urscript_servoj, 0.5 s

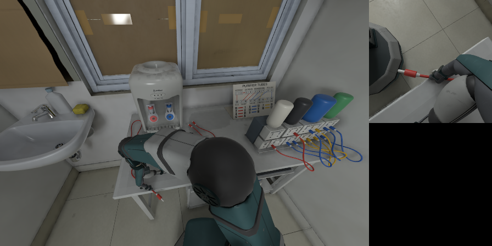R joints -66 24 103 63 -60, 244 369 810, 31 -60 -74, -51 55 -66, 96, tips 15 -11 123, 21 100 126, 4 105 126. Torso joints 437. Base. Camera 22 190 1397, 73 15 -66, 20 -98 0
servoj([-1.1603, 0.4109, 1.7926, 1.0958, -1.0473])
rq_move(0)
set_thumb([0.015, -0.011, 0.123])
set_index([0.021, 0.100, 0.126])
set_middle([0.004, 0.105, 0.126])
set_torso([0.437])
set_base([0.000, 0.000, 0.0000])

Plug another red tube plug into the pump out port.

servoj([-1.2114, 0.3635, 1.8412, 1.0767, -1.0645])
rq_move(111)
set_thumb([0.015, 0.015, 0.125])
set_index([0.021, 0.082, 0.126])
set_middle([0.005, 0.082, 0.126])
set_base([0.000, 0.000, -0.0001])
